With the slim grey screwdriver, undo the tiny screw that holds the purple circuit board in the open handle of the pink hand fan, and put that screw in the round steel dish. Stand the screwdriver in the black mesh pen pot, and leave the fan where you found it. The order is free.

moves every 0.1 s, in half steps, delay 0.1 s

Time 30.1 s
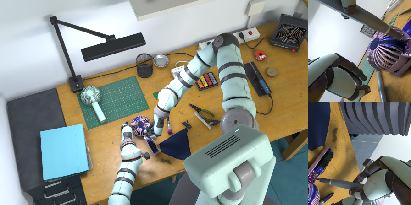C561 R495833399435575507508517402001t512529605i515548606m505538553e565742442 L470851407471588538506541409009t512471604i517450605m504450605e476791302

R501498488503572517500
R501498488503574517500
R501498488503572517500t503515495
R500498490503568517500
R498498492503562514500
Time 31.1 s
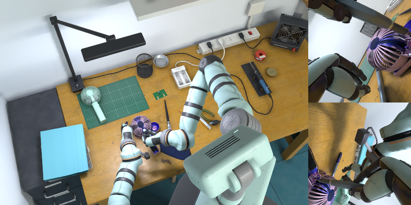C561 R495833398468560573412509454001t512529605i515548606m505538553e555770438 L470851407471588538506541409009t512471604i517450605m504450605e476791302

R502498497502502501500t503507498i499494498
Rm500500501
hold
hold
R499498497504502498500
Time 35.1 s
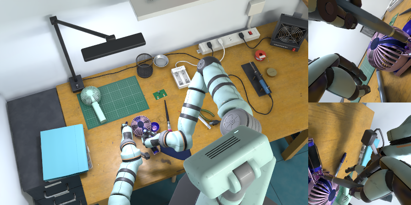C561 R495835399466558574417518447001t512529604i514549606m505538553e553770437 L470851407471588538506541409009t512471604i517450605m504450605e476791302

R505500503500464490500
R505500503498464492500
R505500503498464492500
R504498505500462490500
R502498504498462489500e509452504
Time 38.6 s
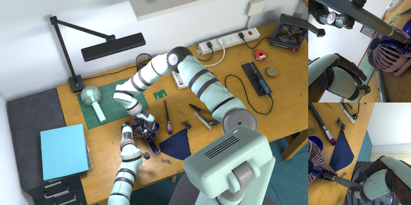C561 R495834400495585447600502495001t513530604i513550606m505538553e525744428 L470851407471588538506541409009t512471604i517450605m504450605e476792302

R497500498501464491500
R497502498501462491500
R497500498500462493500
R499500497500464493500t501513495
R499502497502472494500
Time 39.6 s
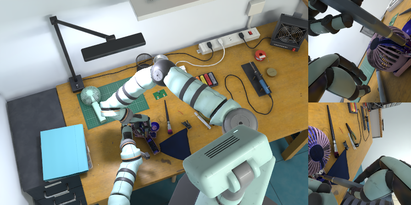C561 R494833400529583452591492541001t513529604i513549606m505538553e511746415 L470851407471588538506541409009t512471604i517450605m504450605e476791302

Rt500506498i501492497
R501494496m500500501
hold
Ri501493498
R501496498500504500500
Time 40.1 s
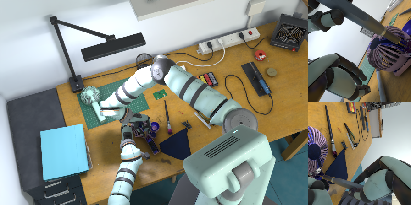C561 R494832400529583452591492541002t513528604i513549605m505538554e511744416 L470851407471588538506541409009t512471604i517450605m504450605e476791302

R504494498501514503500
R506492499500530507500
R507494497501550513500t501508498i502492497m500500501
R508496498502566516500t501510498i502490497
R510496500502572516500t501511497i502489496m500500499
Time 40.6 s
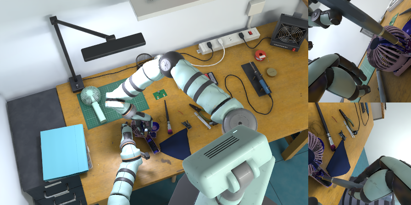C561 R494831399507585448599499512002t513528604i514549606m505538554e518743423 L470851407471588538506541409009t512471604i517450605m504450605e476791302

R511496498502572516500t501513496i501488496
R511496495502574516500t501514496i501486495
R509496494500574517500t502515495i502485494
R507496493500572517500e586494534
R508496491500574517500e580490525
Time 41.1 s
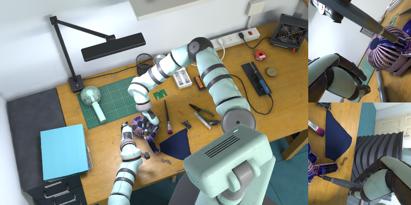C561 R495831399461583461583514446001t512529605i513549606m505538553e542743437 L470851407471588538506541409009t512471604i517450605m504450605e476792302

R508498491500574517500
R508498491500572517500
R507498490500572517500
R502498489502574516500
R502498487500574517500
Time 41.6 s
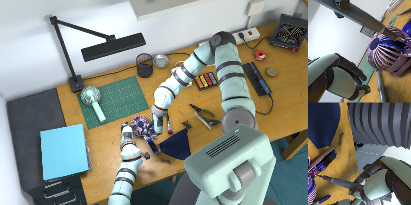C561 R495832399434576502526524406001t513529605i513548606m505538553e561740442 L470851407471588538506541409009t512471604i517450605m504450605e477791302

R500496486501572520500e458476491 Le501500503
R499496487502572518500e471512497
R501498491504574515500e486550503
R503500492504574515500e480570501
R503500492503572517500e468584493
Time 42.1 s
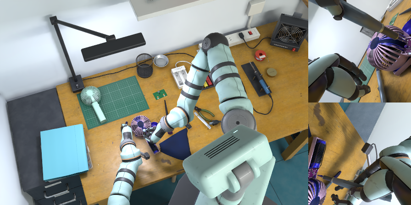C561 R494831398441565549455524414001t513529605i513549606m505538553e555741441 L470851407471588538506541409009t512471604i517450605m504450605e476792302

R498502492503566517500e466590486
R497504491503560514500
R498502492502550511500
R500502493503538509500
R499500494503526507500
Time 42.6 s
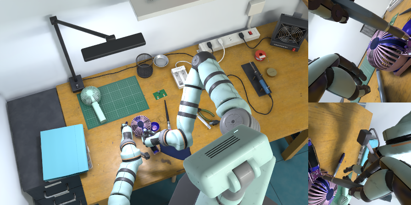C561 R495832398470558575414517452001t513529605i513548606m505538553e548763438 L470851407471588538506541409009t512471604i517450605m504450605e476791302

R501498496502514504500
R501498498503506502500t501513496i502488496e492508494
R499498497502502501500t500509497i501492497
Rt500507498i501493498
Rt501507498m500500501
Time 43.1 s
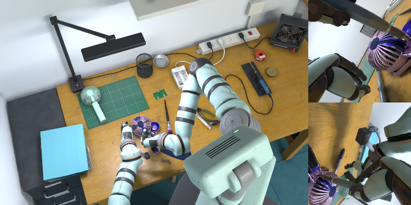C561 R495833398476557579409516461002t512529605i513549606m505538553e546770435 L470851407471588538506541409009t512471604i517450605m504450605e476791302

hold
R503496499499498502500
R503498499498496503500
R501498498497496505500
R500498500497498505500
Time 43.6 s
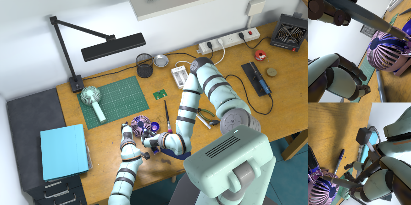C561 R495833398474557578410514459002t513529605i513549606m505538554e547769436 L470851407471588538506541409009t512471604i517450605m504450605e476791302

hold
hold
hold
R503498499498500499500
R503500499
R501502498
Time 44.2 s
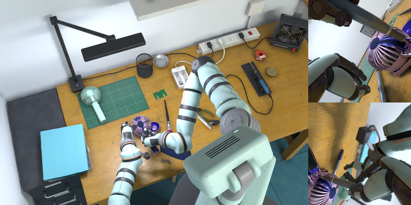C561 R495833399473559576410512459002t513529605i513549606m505538554e548768436 L470851407471588538506541409009t512471604i517450605m504450605e476791302

R501502498
R501502498
R501502498
Rt501508498i501491497m500500501
Rt502509497i502490496m500499500
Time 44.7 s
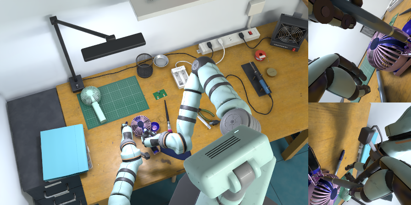C561 R495834399473558576410512459002t512529605i513549606m505538554e548768436 L470851407471588538506541409009t512471604i517450605m504450605e476791302

Rt502511497i502489496m500500499
R502500501t502512496i502488496
Rt502514495i502487495
Rt503515495i503485494
R501500498501500498500t503514495
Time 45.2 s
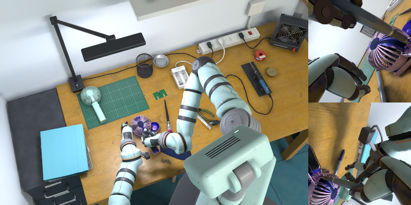C561 R495835399472558576410512459001t512529604i513549606m506538553e548768436 L470851407471588538506541409009t512471604i517450605m504450605e477791302

R501500498499492497500m500500499
R502500501501484496500
R505500503500476493500
R505500503498468492500
R505500503498464492500e508442513
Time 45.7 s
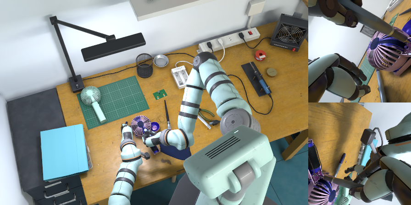C561 R495834399464560572417515446001t512529604i515549606m506538552e549763438 L470851407471588538506541409009t512471604i517450605m504450605e477791302

R505500503498464492500
R503500502498464492500
R503500502500462490500
R505500503500462490500
R504500505498464489500
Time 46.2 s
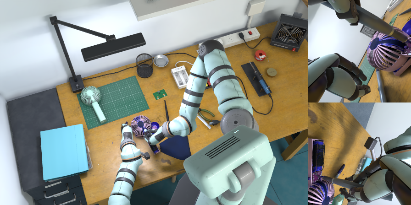C561 R495834399446563555442519421001t512529604i515549605m506538552e553750440 L470851407471588538506541409009t512471604i517450605m504450605e476791302

R501500506498464489500e525472505
R502500504498464492500t504515495i501486495
R502500504498464492500
R502500504498464492500
R501500503498464492500
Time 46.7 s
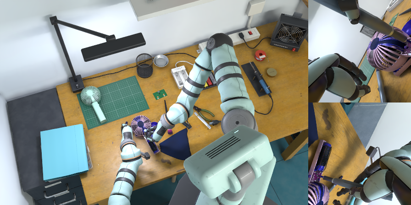C561 R495834399436569533474521406001t513530604i513549606m506538552e559742441 L470851407471588538506541409009t512471604i517450605m504450605e476792302

R501500503500464490500
R499498504500464490500
R499498504498462492500
R502500504498462492500
R501500506500464493500
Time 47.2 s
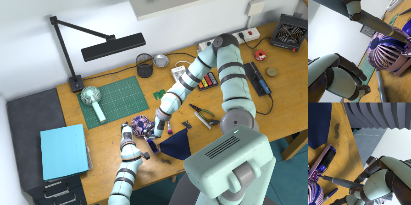C561 R495834400434574509510521403001t513530604i513550606m506538552e564743442 L470851407471588538506541409009t512471604i517450605m504450605e476791302

R498500503500464493500
R499500502500464490500
R498500503500464490500
R498500503498464492500
R498500503500464493500t503513495
